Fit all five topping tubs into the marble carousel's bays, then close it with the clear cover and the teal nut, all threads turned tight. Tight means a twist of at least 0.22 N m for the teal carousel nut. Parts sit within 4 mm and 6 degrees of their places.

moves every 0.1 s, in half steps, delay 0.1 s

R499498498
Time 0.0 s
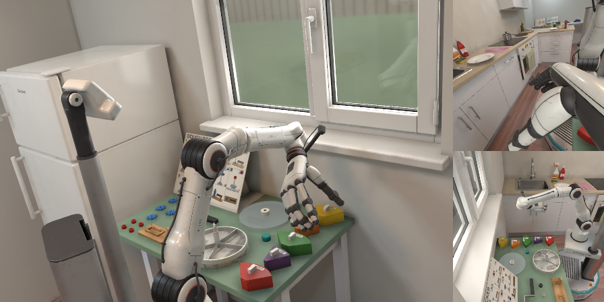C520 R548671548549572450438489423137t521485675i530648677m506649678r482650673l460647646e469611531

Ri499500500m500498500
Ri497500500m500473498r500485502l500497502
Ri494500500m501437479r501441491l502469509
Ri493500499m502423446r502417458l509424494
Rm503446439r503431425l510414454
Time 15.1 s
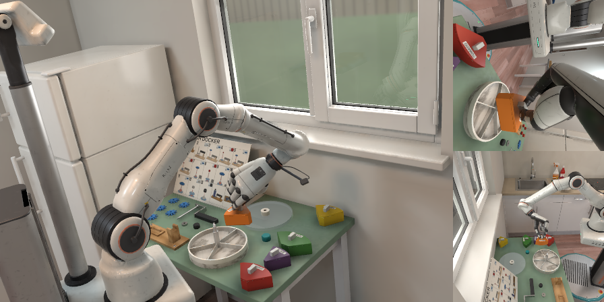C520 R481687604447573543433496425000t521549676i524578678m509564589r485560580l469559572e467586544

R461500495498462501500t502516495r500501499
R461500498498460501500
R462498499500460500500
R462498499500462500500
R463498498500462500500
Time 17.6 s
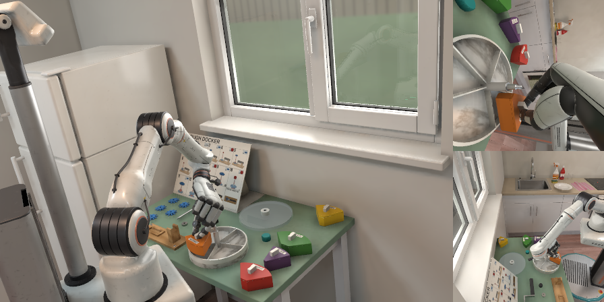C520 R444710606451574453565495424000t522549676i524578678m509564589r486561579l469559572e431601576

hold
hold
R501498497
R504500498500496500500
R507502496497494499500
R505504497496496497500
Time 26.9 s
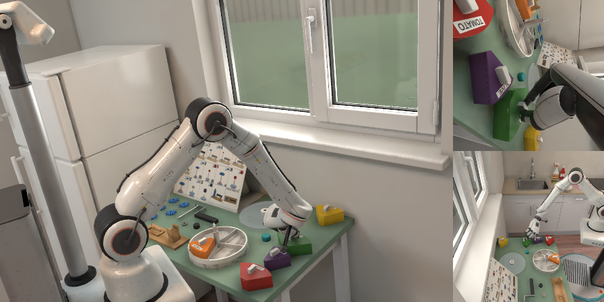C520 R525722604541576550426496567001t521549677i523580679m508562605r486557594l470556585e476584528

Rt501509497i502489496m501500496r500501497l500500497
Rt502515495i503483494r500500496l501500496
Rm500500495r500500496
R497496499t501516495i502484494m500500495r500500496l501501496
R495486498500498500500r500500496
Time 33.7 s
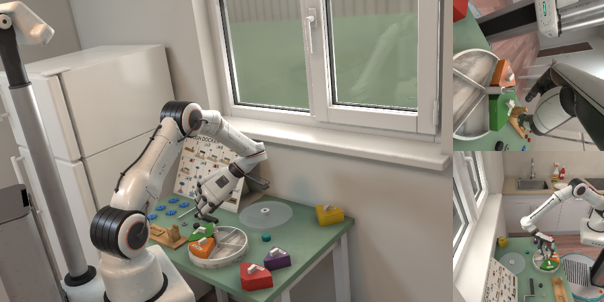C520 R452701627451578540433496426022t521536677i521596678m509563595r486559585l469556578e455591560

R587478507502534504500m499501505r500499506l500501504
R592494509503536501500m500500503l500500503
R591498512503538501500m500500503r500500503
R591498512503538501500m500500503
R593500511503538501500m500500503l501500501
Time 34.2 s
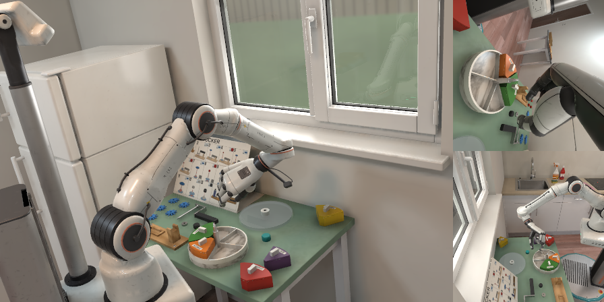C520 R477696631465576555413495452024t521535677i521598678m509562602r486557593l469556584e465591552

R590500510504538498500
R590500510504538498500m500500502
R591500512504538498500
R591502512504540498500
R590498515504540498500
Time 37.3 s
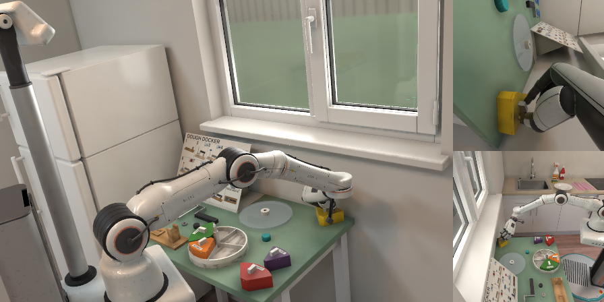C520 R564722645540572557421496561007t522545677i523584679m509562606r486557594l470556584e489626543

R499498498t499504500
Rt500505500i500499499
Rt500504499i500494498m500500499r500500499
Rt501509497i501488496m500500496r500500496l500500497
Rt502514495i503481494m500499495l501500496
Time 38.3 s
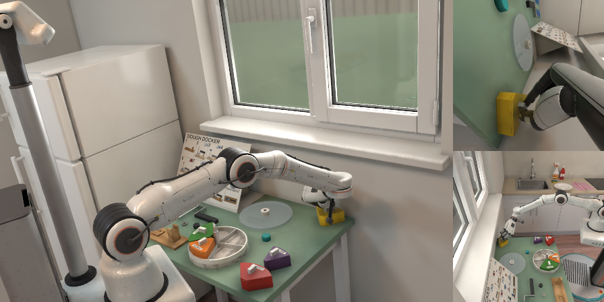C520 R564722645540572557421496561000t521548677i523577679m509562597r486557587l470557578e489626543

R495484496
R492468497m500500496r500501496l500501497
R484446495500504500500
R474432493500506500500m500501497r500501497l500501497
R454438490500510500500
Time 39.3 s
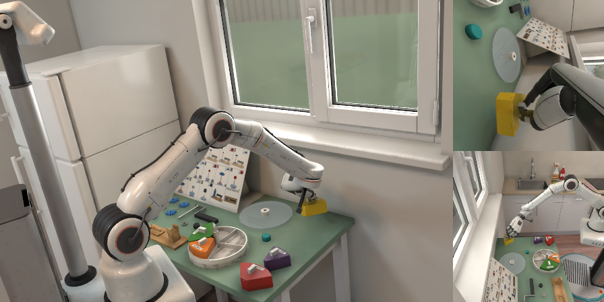C520 R545706640549571551431495572001t522548677i524577679m509564589r486559580l469559572e475592541

R393498471498524501500
R394498473500522500500
R399500473500522500500
R407498476498520501500
R410498478498520501500
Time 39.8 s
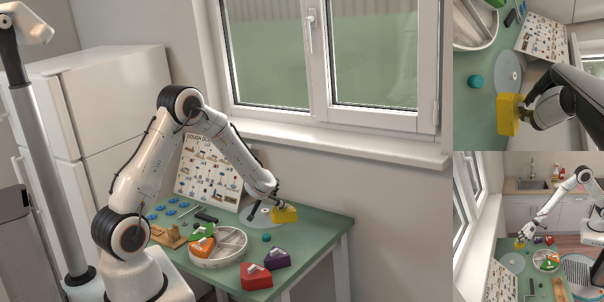C520 R517706632559571539449495586001t522548677i524577679m509564589r486561579l469559572e457574540

R415498478500520500500
R417498477500518500500
R419498478500518500500
R418498479500518500500
R418496479500518500500
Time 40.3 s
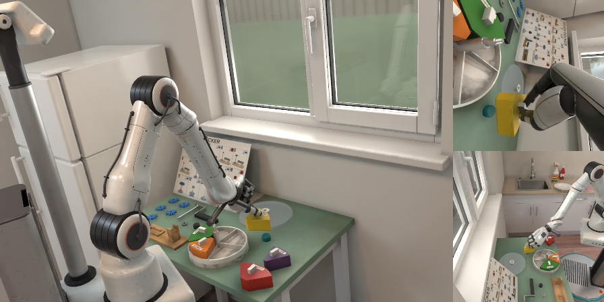C520 R493706626564572528465495594001t522548677i524577679m509564589r486561579l469559572e442566540

R425498480498518501500
R437498483499516498500
R455506487499510498500
R477518494500504500500
R494522496
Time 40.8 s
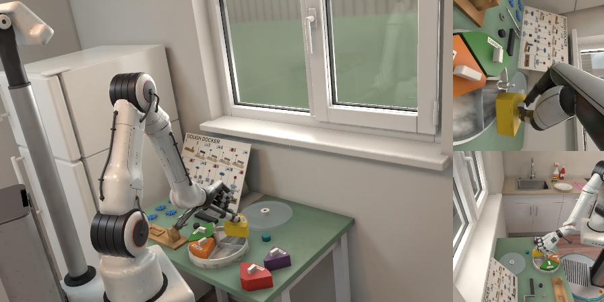C520 R475707621568571518479495598001t522548677i524577679m509564589r486561579l469559572e429563541

hold
hold
R499498498
hold
hold
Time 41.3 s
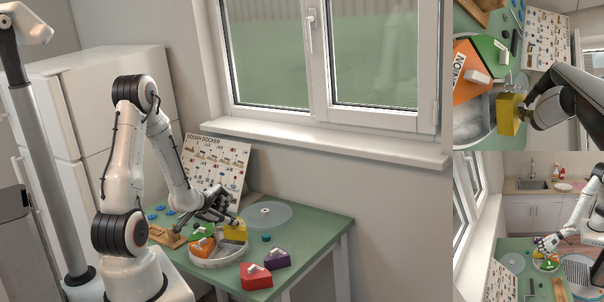C520 R474710621567572518480495598001t522548677i524577679m509564589r486561579l469559572e430565544

R494500496503502501500
R490502494504502500500
R488502495504500500500
R492504497
R495508496502500499500
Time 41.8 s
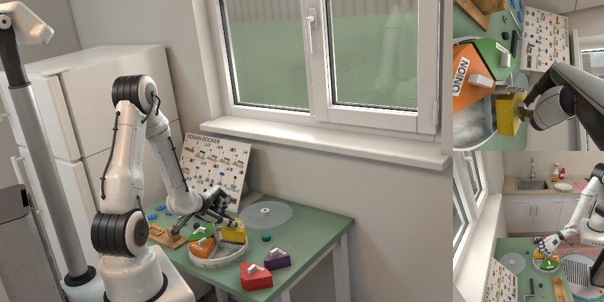C520 R472710620567572519480492598001t522548677i524577679m509564589r486561579l469559572e429566545

R498510496
R499510498
R499508498
R498508496
R499508498
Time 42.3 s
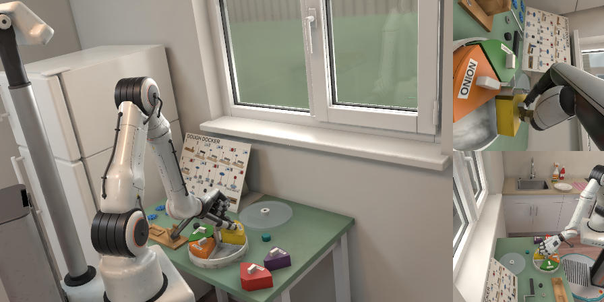C520 R472714620567571519480492598001t522548677i524577679m509564589r486561579l469559572e430568549

R500508500
R501510497
R500510496
hold
R499500498
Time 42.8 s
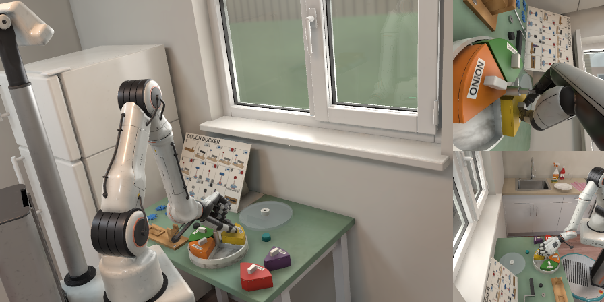C520 R472717620567571519480492598001t522548677i524577679m509564589r486561579l469559572e431570551

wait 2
R499498498t503515496i502486495
R499496498t501506498i501494498
Rt500499500i500501500
R501494497i500501500
R501488497t500499500i500502500
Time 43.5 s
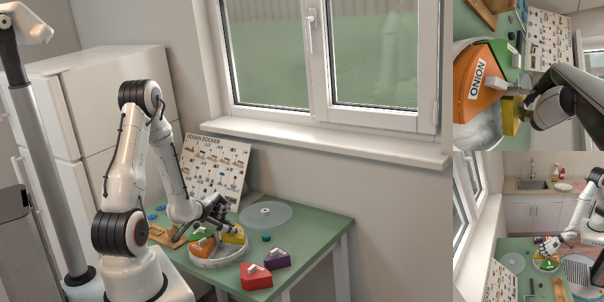C520 R472717620567571519480492598003t522547677i524578679m509564589r486561579l469559572e431570551

R503480496501498502500t500498500i500502500
R512472492501496502500t500496500i499505500m500500501r500500501l500500501
R522468486499492503500t500491500i498513500m500501505r500499502l500499502
R533478481498486505500t500487500i498518500m500498509r500497509l501497508
R539490471498484505500t500490500i499514499m500495508r500498506l501498505
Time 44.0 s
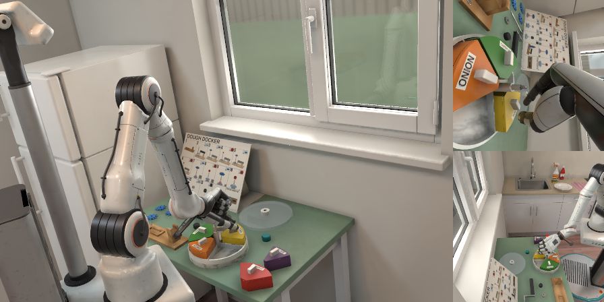C520 R474711619566572522477492597011t522542677i523584679m509565591r486560581l469559573e432566545

R540498464496482506500t500496500m500498508l501497505
R535498459497482508500t500501500m499500507r500498505l501498504
R533498454497482508500t500502500
R529498451496482506500
R526498446496482506500r500500503l500501502
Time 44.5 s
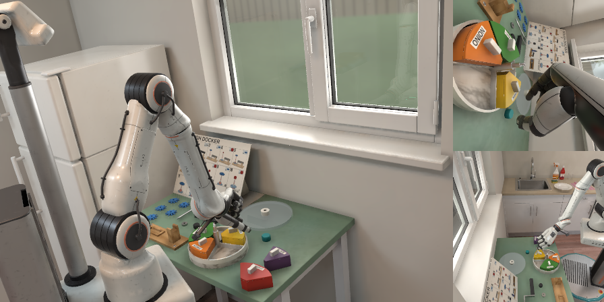C520 R483710610558576531461493592025t522534677i522599678m509562604r486556591l470554582e442564534

R522498442496482506500m500500501
R518498435494482505500r500501502l500501502
R516498427494480505500
R512498418495478507500
R508500410493480508500
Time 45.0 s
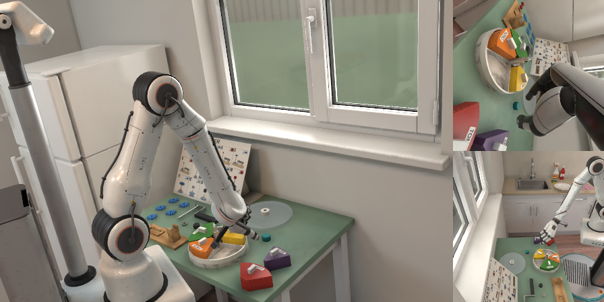C520 R489710593548579538444494583024t522535677i522599678m509561605r486557594l470555584e449562522

R502500402492480506500
R497498401491478505500
R492500410491482505500
R492504428493488504500
R494516458495492503500
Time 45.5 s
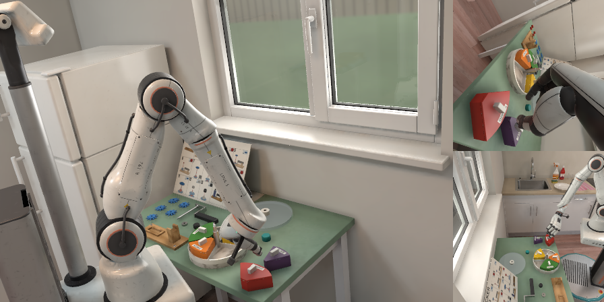C520 R488710568536583543429495570024t522535677i522599678m509561605r486557594l470555585e453561509

R497524486
R499518498
hold
hold
R498514501498500501500t500503500i500498500
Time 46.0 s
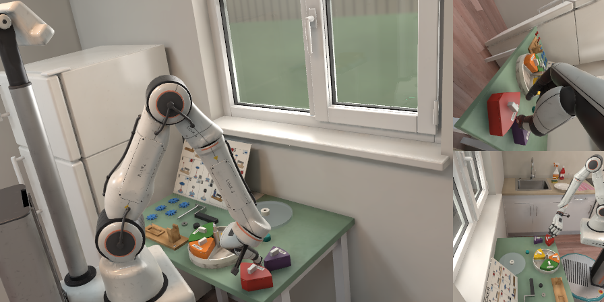C520 R488714562534584542427496568024t522535677i522599678m509561605r486557594l470555585e457563508

R498530501t500505500i500496500
R498532501t500505500
R497526499t499505500i499496500
R499518498t499504500i499496500
R499510498t500504500i500495500
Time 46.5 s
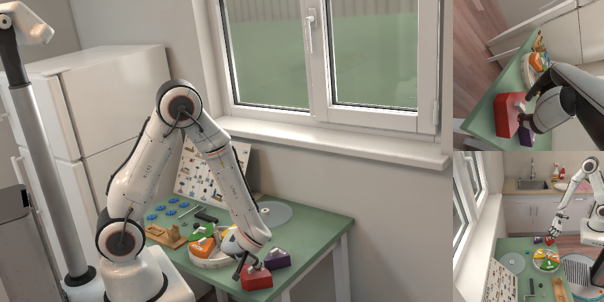C520 R487720562533585541427496568017t521540677i522595678m509561605r486557594l470555585e463567509

R499504498t500504500i500495500
Rt500504500i500495500
Rt500504500i500495500
Rt500504500i500494500
Rt500505500i501494500
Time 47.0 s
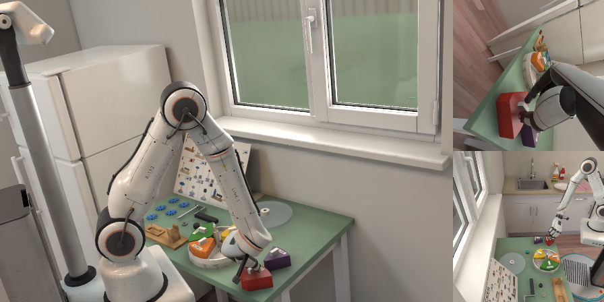C520 R487722562533585541427496568007t521547677i522588678m509561605r486557594l470555585e464568510

Rt500505500i501494500
Rt500500499i501494500
Rt500501500i500499500
Rt500507498i500494498m500500499r500500498l501500499
Rt501514496i501489496m500500496r500500496l501500496
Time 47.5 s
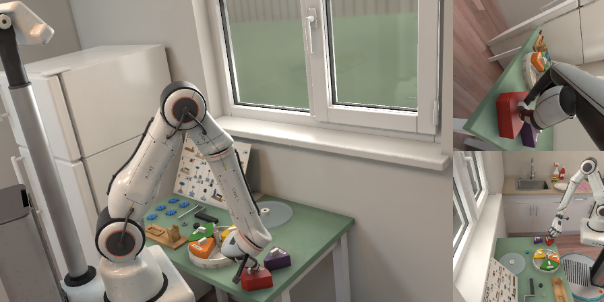C520 R487722562533585541427496568001t521549677i523581679m509562605r486557594l470555585e464568510

Rt502518494i503485494m500500495r500500496
Ri503485494m500500495r500500496l501501496
R500496500i502484494m500500495r499500496l501501496
R499484503t501516495m500500496r499500496
R500470504500502500500m500500496r500501496l500501497
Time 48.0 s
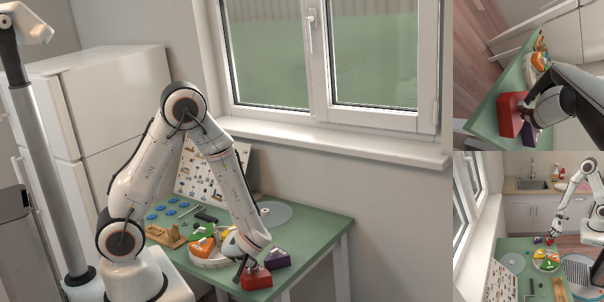C520 R487722562533585541427496568000t522552676i523581678m509562599r486557588l470556579e464568510

R503450510500504500500m500500496r500501496l500501497
R508430516500506500500
R514416527500510500500m500500496r500501496l500501497
R518412540500514500500m500500496
R525434562500522500500
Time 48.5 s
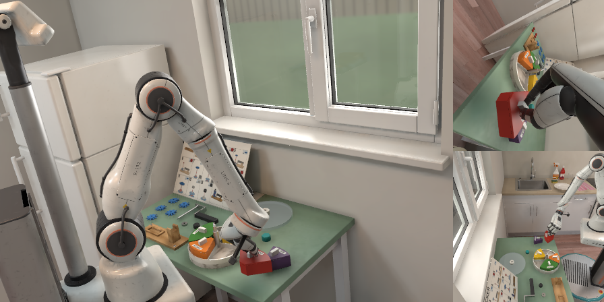C520 R489707566535585539430496572000t521552676i523581678m509563593r486558583l470558574e449559508

R531464578502530499500m500501497r499502498l500501499
R534486584502536499500
R533494582504538498500
R526498577504536498500
R522498570504536498500
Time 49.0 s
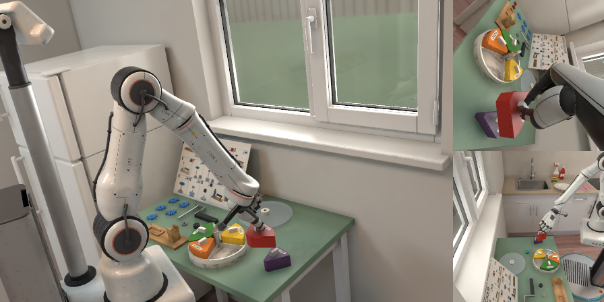C520 R498697587545585526454497589000t521552676i523581678m509564589r486560580l469559572e439556513

R516498562504534498500
R510500551503532496500
R507498541501528497500
R503500532501526497500
R500500527501522497500
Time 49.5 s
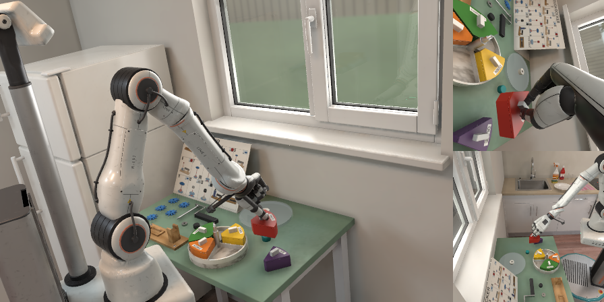C520 R503697603551585511485496599000t521552676i523581678m509564589r486560580l469559572e437557521

R500500522501520497500
R501498520501520497500
R497500517502518499500
R496500513502516499500
R495500512499516498500
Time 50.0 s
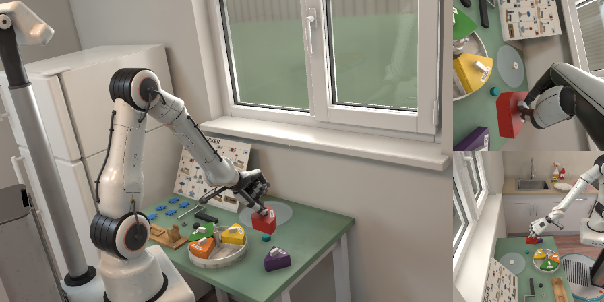C520 R503697610552585501505496600000t521552676i523581678m509564589r486560580l469559572e435558527

R495498512499516498500
R492498511501516497500
R491498509501518497500
R489498510499520498500
R487498509500520500500
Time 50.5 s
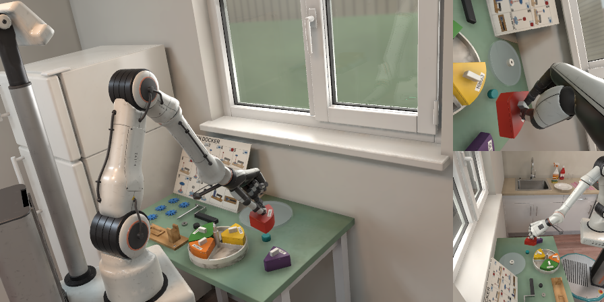C520 R501697613552585493522495598000t521552676i523581678m509564589r486560580l469559572e433559531

R484498508500522500500
R483496506499524498500
R479496504499526498500
R471498501500530500500
R467498497500534500500
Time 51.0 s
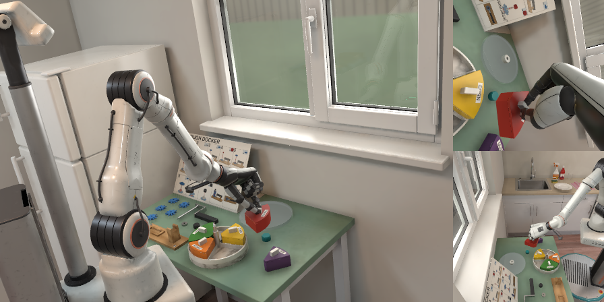C520 R497697615549585482543495590000t521552676i523581678m509564589r486560580l469559572e429561536

R461498493499536498500
R453498488497536499500
R449498483497536499500
R445498476499536498500
R440498470498538501500
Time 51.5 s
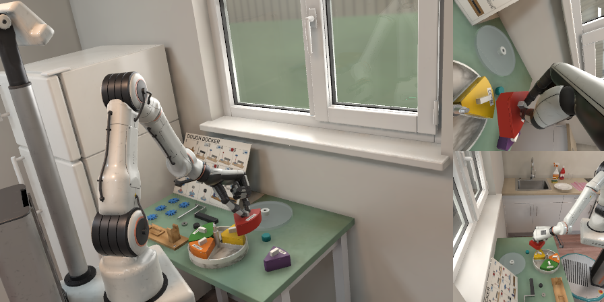C520 R485697612540585467570495571000t521552676i523581678m509564589r486560580l469559572e423562542

R437498465498538501500
R433500460497538499500
R433508458497534499500
R459534472498522501500
R488558490
